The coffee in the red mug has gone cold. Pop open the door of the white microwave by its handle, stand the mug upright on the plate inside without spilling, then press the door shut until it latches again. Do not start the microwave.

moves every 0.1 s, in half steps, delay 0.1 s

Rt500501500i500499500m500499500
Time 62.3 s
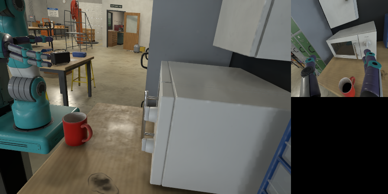C521 R437517367591507540537530412106t500437622i510562623m490562623e388490405

R504502501499500502500t500503501i500498501m500498501
R510506501498502506500t500507503i500495502m500495502
R520510504495504509500t500504501i500497501m500497501
R528516505493506515500t500513504i500490503m500490503
R538520506492506518500t500500498i500498499m500498499
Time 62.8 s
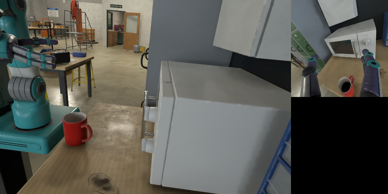C521 R440519367591512539534530411102t500442624i510558625m490558625e388490406

R544524508489508522500t500499497i500499498m500499498
R547526509488510523500t500496497
R547528509487510525500t500501498i500499498m500499498
R550528508487510525500t500504499i500497499m500497499
R551528506487510525500t500506500i500495500m500495500
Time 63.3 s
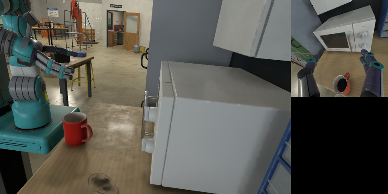C521 R451526369589534530522527406096t500444622i510555623m490555623e388489413

R552528509487510525500t500509500i500495500m500495500
R551528511487510527500t500504500i500494500m500494500
R552530509487510527500t500508500i500490500m500490500
R552530509487510527500t500507500i500494500m500494500
R550528508487510525500t500507500i500495500m500495500
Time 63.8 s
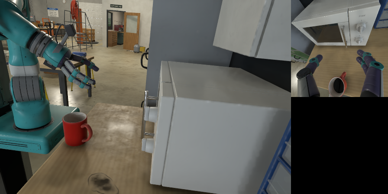C521 R465534371580557518508520402077t500454622i510545623m490545623e387489416

R549526510488510523500t500506500i500495500m500495500
R547526509489510522500t500506500i500495500m500495500
R546526509489508522500t500506500i500494500m500494500
R542524507489508522500t500507500i500495500m500495500
R542522507489508520500t500506500i500495500m500495500
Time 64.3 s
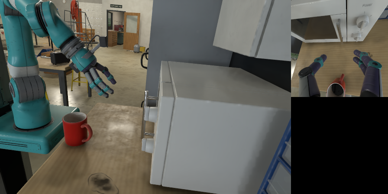C521 R477542373568574506497510401061t500463622i510538623m490538623e389489413

R542522507490508518500t500506500i500495500m500495500
R538520506490506518500i500495500m500495500
R530516504491506514500t500504500i500495500m500495500
R522512503495504509500t500502500i500495500m500495500
R511508504498502506500t500503500i500498500m500498500
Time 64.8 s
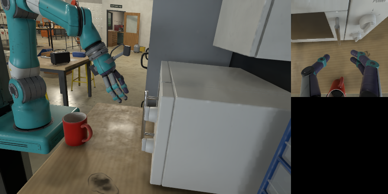C521 R486547374556583495491501400047t500470622i510531623m490531623e397490409

R504502501t500511498i500492499m500492499
Rt500504499i500497500m500497500
Rt500498500i500499500m500499500
Rt500496501i500499501m500499501
R506506500501500498500
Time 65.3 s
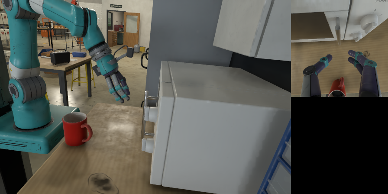C521 R487548375554584495490500400038t500475622i510527623m490527623e399490408

R517516499i500499500m500499500
R530526497499500496500t500501500i500499500m500499500
R543532497498500493500t500510498i500493498m500493498
R547530497498500493500t500504500i500496500m500496500
R546524496499500496500t500504500i500495500m500495500
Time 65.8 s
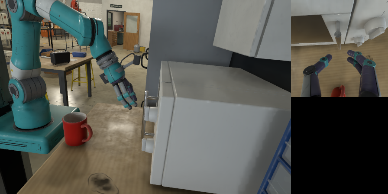C521 R494553374557582494490500400031t500478622i510523623m490523623e404491406

R537516495t500503501i500496501m500496501
R532510498501500498500t500504500i500496500m500496500
R521504499t500504500i500495500m500495500
Rt500505500i500495500m500495500
Ri500495500m500495500
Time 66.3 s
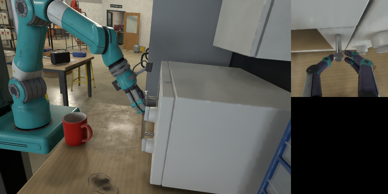C521 R503556373558581494490500400021t500482622i510517623m490517623e412494403

Rt500504500i500495500m500495500
R500500500t500505500i500495500m500495500
Rt500505500i500495500m500495500
Rt500505500i500495500m500495500
Rt500499500i500495500m500495500
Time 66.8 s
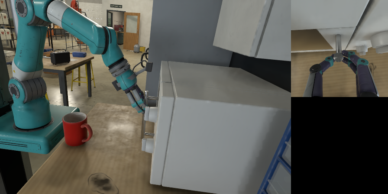C521 R503556373558581494490500400008t500488622i510510623m490511623e412494403

Ri500495500m500499500
Ri500495500
Rt500510496i500495497m500492497
Rt500521490i500487493m500484493
Rt500524488i500484491m500481491
Rt500522488
Rm500481490
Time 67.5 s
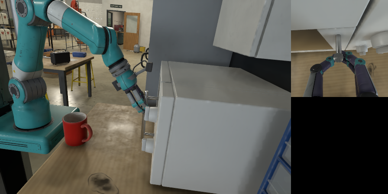C521 R503556374558581494490500400002t500490622i510504622m490509623e412494403

Ri500486492
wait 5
R499498497
hold
Rt500522487m500480490
Rt500525484i500484490m500478488
Rt500528481i500481489m500475486
R491498501
R477498505500504500500t500528481i500481489
R455498510500508500500
R432498520500510500500
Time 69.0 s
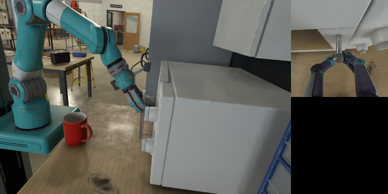C521 R500556374558581493488500401001t500491621i510504622m490508623e410493404

R414496531499512502500t500526484i500484491m500477488
R405498540501514503500t500527482i500483490m500476486
R401498552501516503500t500528481m500475486
R400496560501516503500
R406496568501514504500i500482489
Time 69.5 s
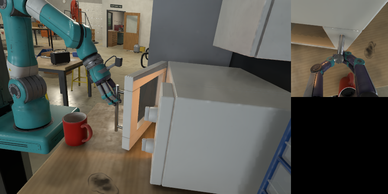C521 R477556384555582486476500403001t500491622i510503622m490508623e390489413

R414498575501512504500
R418498583503512503500
R424498589503512503500
R431498593503510503500i500484491m500475486
R438498598501510503500
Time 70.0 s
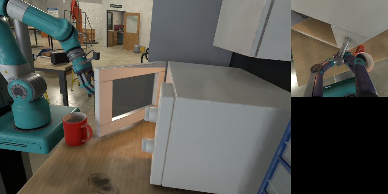C521 R455556404550584480464500407000t500491622i510502621m490508622e365493415

R446498600501508503500
R455496605503506503500t500529480i500487492m500476487
R462498608503506503500
R469498606504504501500i500491494m500475486
R479498596504502501500
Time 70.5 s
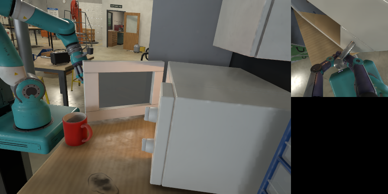C521 R443556430546586477457499410000t500491622i510498620m490508622e370493397

R486498582i500492496m500476487
R491498565502500501500
R496498551502500501500t500528481m500477488
R497498541t500515492i500495497m500488495
R498498531502498501500t500499500i500500499m500499500
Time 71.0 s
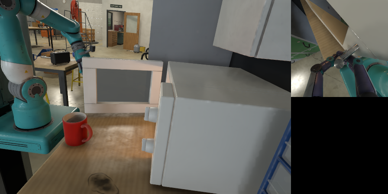C521 R440556448545586477455500411000t500491622i510500621m490508622e383490405

R500498519t500498500i500501500m500501500
Rt500498500i500503500m500502500
Rt500498499i500504500m500504499
Rt500492499i500514501m500509500
Rt500491500i500515502m500509501
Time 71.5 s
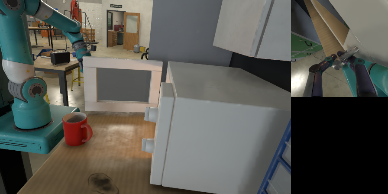C521 R440556452545587478456500410007t500486622i510502620m490511622e385489408

Rt500494500i500513502m500506501
R500500500t500499501
R492496506t500498500i500508501m500504500
R481490513500496500500t500499500i500504501m500502500
R474476517500490500500t500495500i500507501m500506500
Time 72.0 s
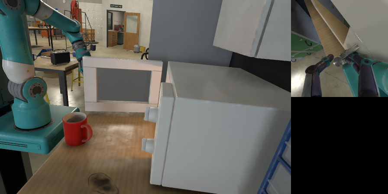C521 R439556452545587478456500410026t500479622i510518623m490519623e385489408

R471460518500486500500t500499500i500502500m500501500
R477444513500482500500t500495500i500506500m500506500
R489430509500478500500t500499500i500501500m500501500
R508418507501476496500t500493500i500507500m500507500
R528412511504474489500t500498500i500502500m500502500
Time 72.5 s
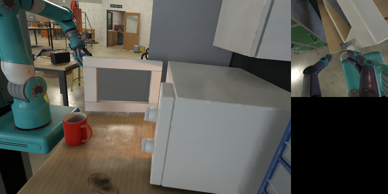C521 R434542456548586486471500404035t500475622i510524623m490524623e384490403

R546416509505476478500t500493500i500507500m500507500
R558426502505480472500t500499500i500502500m500501500
R566440486505486466500t500494500i500507500m500507500
R568454467504488463500t500499500i500501500m500501500
R565470450499490464500t500494500i500507500m500507500
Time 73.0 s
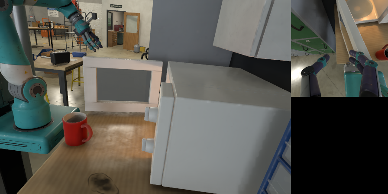C521 R448523456567574499489508401047t500469622i510530623m490530623e381491399

R560486440497494465500t500499500i500501500m500501500
R553498435496496467500t500494500i500506500m500506500
R545504435495498471500t500499500i500501500m500501500
R539508439495500475500t500495500i500506500m500506500
R535512444495500477500t500499500i500501500m500501500
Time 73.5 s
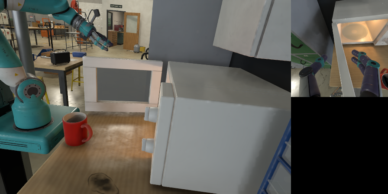C521 R462520440585553501496507400056t500464622i510535623m490535623e369495393

R533516445494500479500t500495500i500505500m500505500
R530516449494498481500t500499500i500501500m500501500
R526518452494498485500t500495500i500505500m500505500
R524518453494498487500t500499500i500501500m500501500
R519518454495498490500t500496500i500504500m500504500
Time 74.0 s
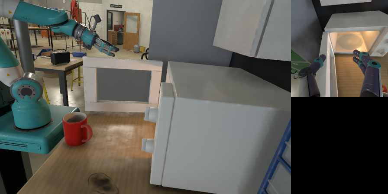C521 R470523427592538500499503400065t500460622i510539623m490539623e359497399

R517518455494496492500t500499500i500501500m500501500
R514520458494494494500t500496500i500504500m500504500
R509522459493494496500t500499500i500501500m500501500
R507520460495494496500t500496500i500504500m500504500
R503520459494492498500t500499500i500501500m500501500
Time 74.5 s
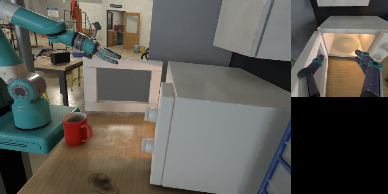C521 R474528416594533502504497400071t500457622i510542623m490542623e356497412

R500522460494490500500t500496500i500504500m500504500
R497526463495490503500t500499500i500501500m500501500
R494526462495490503500t500496500i500504500m500504500
R490530461496488505500t500499500i500501500m500501500
R485532461496488505500t500496500i500504500m500504500
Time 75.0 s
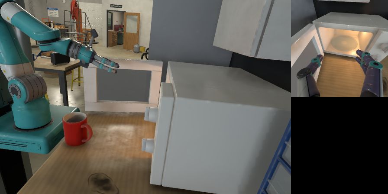C521 R473535406594534509513492401079t500453622i510546624m490546623e362495424

R482532460498486506500t500499500i500501500m500501500
R475532460498486506500t500496500i500504500m500504500
R469532458500486506500t500499500i500501500m500501500
R463536458500486506500t500496500i500505500m500505500
R457538457501484504500t500498500i500501500m500501500
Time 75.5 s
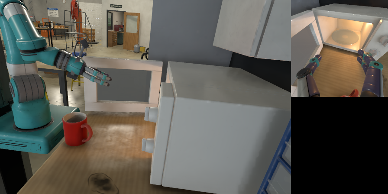C521 R467543396590538521525492404085t500450623i510549624m490549624e374492427

R447542455503484503500t500495500i500505500m500505500
R437546454506484502500t500498500i500501500m500501500
R428552455507486498500t500495500i500506500m500505500
R421556459508488494500t500498500i500502500m500501500
R418554467511490493500t500496500i500505500m500505500
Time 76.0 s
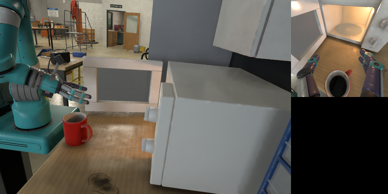C521 R451555385587537534538496407096t500444623i510554624m490554624e388489414

R424548475511492493500t500498500i500501500m500501500
R439538482507496492500t500497500i500503500m500504500
R457528490504498493500
R476516496
hold
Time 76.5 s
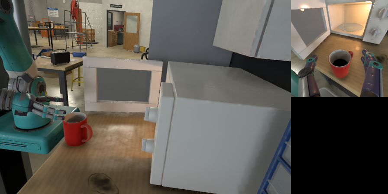C521 R434565380588527539541500409104t500440622i510558624m490559624e387493392

R500502500
R502502501500500500500
hold
Rt500501500
R504506501500498500500t500503501i500499501m500499501
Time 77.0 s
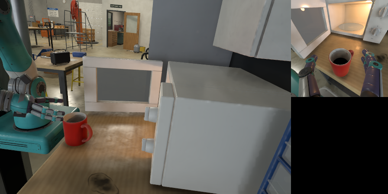C521 R434565380588527540541500409105t500440622i510559624m490559624e387493390

R509518503501496498500t500507502i500496501m500495501
R520534504503494497500t500503500i500499500m500498500
R527548509504492495500t500508502i500494502m500494502
R527552509504490495500t500498499i500502499m500502499
R523548508502492494500t500507501i500494501m500494501
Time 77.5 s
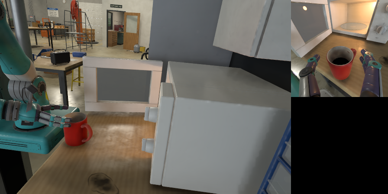C521 R438573381586524545546500411094t500447624i510555625m490555625e388497381

R516542508502494494500t500499498i500501498m500500498
R511538506502498494500t500500498i500499498m500499498
R507534504503500497500t500500498i500499498m500499498
R505530504503500497500t500502499i500497499m500497499
R503522503t500503500i500495500m500495500
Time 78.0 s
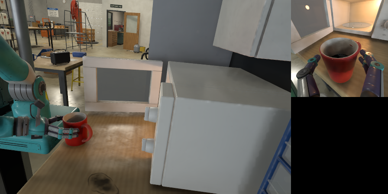C521 R442584383586518548549500413090t500448622i510553623m490552623e392507366

R502510501t500503500i500495500m500494500
Rt500503500i500494500m500494500
Ri500495500m500494500
Rt500502500i500494500m500494500
Rt500503500i500494500m500494500
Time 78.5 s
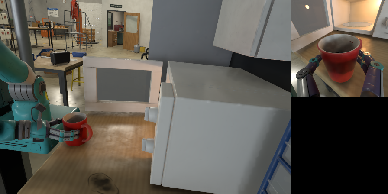C521 R442586383586518549549500413079t500452622i510546623m490544623e393510362

Rt500503500i500499500m500499500
Rt500504500
Rt500508501i500492501m500492501
Rt500521499i500480499m500480499
Rt500534495i500471497m500471497
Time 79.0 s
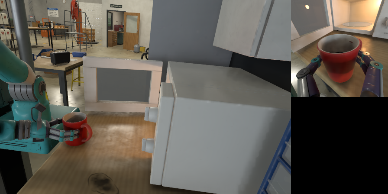C521 R442586383586518549549500413073t500455622i510543623m490542623e393510362

Rt500535494i500471496m500471496
Rt500537492i500470495m500470495
hold
hold
Rt500536493
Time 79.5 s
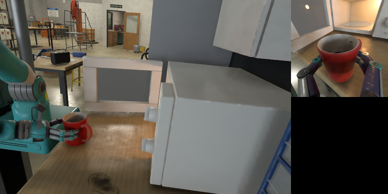C521 R442586383586518549549500413071t500456622i510541623m490541623e393510362

R502500501
hold
hold
R500498500
R504488499
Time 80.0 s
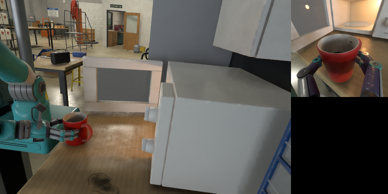C521 R442586383586518549549500413071t500456622i510541623m490541623e393510362

R508474501
R519458500
R532446500500502500500
R554442503501504498500
R572444505501508498500
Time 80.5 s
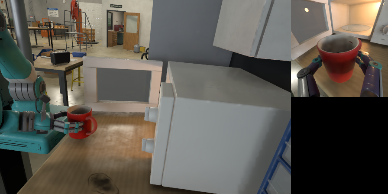C521 R448576383586518548549500413071t500456622i510541623m490541623e395503371

R587458510501510498500
R594472514501512498500
R597488519501516498500
R597496524501518498500
R596500529500520500500
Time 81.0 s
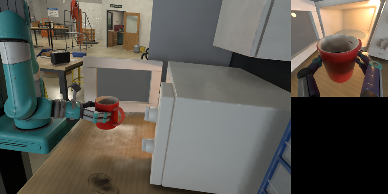C521 R472569386590518539540500408071t500456622i510541623m490541623e405498384

R594502533500522500500
R592504534500522500500
R587504535500522500500
R576502531498520499500
R563502527498516499500
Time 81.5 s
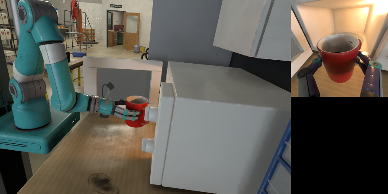C521 R496569395596518523523501403071t500456622i510541623m490541623e418498394

R544502519500512500500
R530500512500508500500
R513500504
R504500501
R500498500501502498500
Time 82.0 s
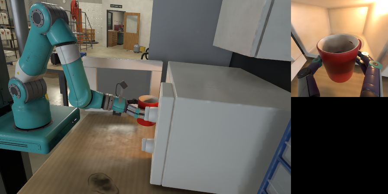C521 R505570398597518515515500401071t500456622i510541623m490541623e424500400

R500498500
hold
hold
R510498501
R525498502
